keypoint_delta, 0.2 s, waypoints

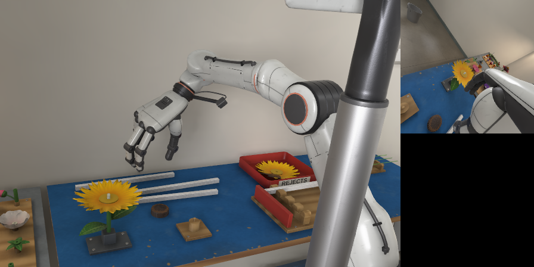R -96 463 1016, -14 98 12, -73 -2 -69, 89, tips 22 11 177, 33 120 178, 9 122 178, -14 57 94, -30 56 85. Base. Camera 659, 3 35 94, 100 -8 0

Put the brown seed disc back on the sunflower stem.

R512607542522501478523505492t499503500i501499500m499498500r500501500l500500498 B500500500
